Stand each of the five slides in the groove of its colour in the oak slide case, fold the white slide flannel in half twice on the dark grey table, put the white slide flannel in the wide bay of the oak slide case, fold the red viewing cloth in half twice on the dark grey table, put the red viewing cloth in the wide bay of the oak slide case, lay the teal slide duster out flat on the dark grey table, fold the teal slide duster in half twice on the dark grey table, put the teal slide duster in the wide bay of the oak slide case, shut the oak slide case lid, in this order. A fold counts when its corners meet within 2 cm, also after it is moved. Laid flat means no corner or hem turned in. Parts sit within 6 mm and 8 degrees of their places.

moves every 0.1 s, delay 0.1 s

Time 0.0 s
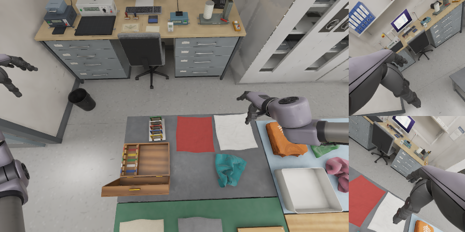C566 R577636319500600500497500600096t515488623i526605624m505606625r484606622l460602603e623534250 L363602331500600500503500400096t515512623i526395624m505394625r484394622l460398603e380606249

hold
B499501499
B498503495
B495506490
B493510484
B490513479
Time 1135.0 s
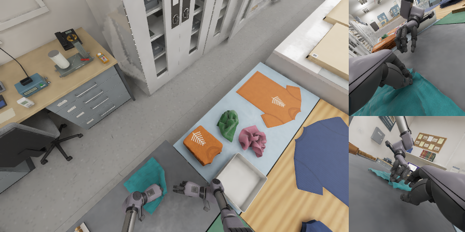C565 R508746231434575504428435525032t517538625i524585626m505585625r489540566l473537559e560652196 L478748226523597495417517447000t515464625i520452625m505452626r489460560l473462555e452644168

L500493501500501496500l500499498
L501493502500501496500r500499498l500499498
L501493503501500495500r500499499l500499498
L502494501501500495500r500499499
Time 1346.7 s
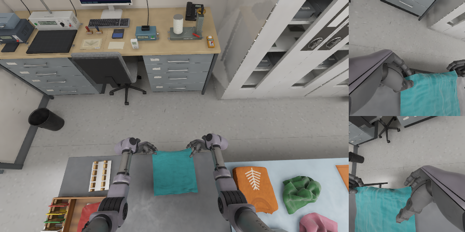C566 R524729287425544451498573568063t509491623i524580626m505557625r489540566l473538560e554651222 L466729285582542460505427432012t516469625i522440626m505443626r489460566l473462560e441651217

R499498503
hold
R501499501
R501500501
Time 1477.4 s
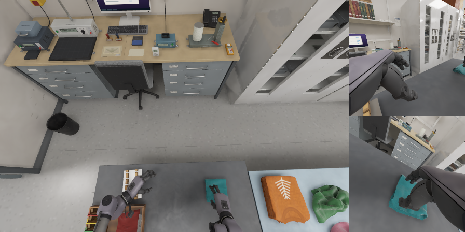C565 R551734222490599507507494600060t518525624i525601625m505601625r489540566l473538559e543627143 L462721243568572516477541412073t515497624i524409626m505409626r489460566l473463560e421641158

Rt501509500i500499501m500505500
Rt501511500
Rt501509500i500502500m500504500
Ri501505498m500502500
Rt500501500
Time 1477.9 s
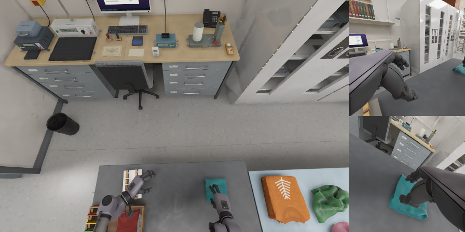C565 R551734222490599507507494600053t519535624i525601626m505605625r489540566l473538559e543627143 L462721243568572516477541412073t515497624i524409626m505409626r489460566l473463560e421641158

hold
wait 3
R504499505498501499500
R508498509495502498500
R510498512494503498500
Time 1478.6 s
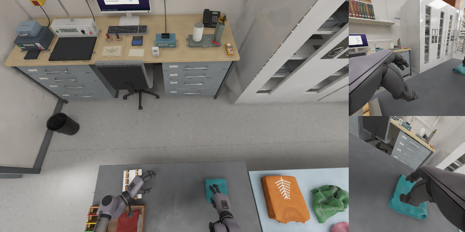C565 R551734223491599506508495600053t520536624i526601626m505606625r489540566l473538559e543628144 L462721243568572516477541412073t515497624i524409626m505409626r489460566l473463560e421641158

R510498511495503498500
R510498512495502498500
R510498512494502498500
R510497512494503497500
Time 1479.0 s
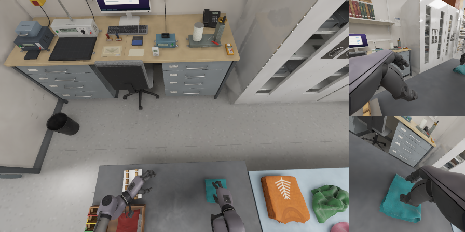C565 R556734227493600498512503599053t520536624i526601626m505606625r489540566l473538559e545631146 L462721243568572516477541412073t515497624i524409626m505409626r489460566l473463560e421641158

R510497512495503497500
R510498511495503498500
R510498510495503498500
R508498508497504498500
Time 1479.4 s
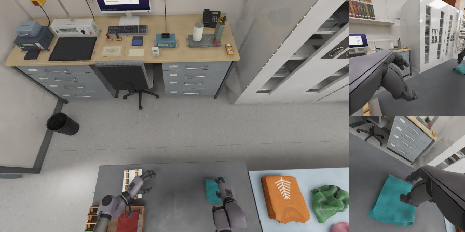C565 R560733232496599490516511598053t520536624i526601626m505606625r489540566l473538559e548634149 L462721243568572516477541412073t515497624i524409626m505409626r489460566l473463560e421641158

R506500506499505498500
R506501504501507497500
R506501504502508497500
R506501504503509497500
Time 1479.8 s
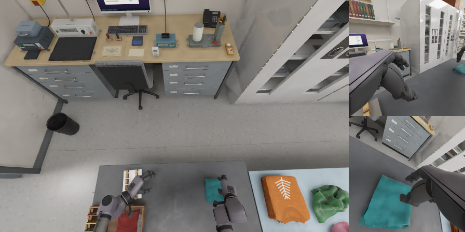C565 R564732235499599488524512596053t520536624i526601626m505606625r489540566l473538559e548636151 L462721243568572516477541412073t515497624i524409626m505409626r489460566l473463560e421641158

R506502505503509497500
R506503505502510497500
R506503505502510497500
R505503504503511496500
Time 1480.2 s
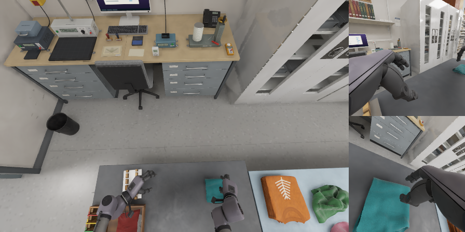C565 R566733237502600491538508592053t520536624i526601626m505606625r489540566l473538559e548637153 L462721243568572516477541412073t515497624i524409626m505409626r489460566l473463560e421641158

R505503503503511496500
R504504502503511496500
R503504502503512496500
R501504501503512497500
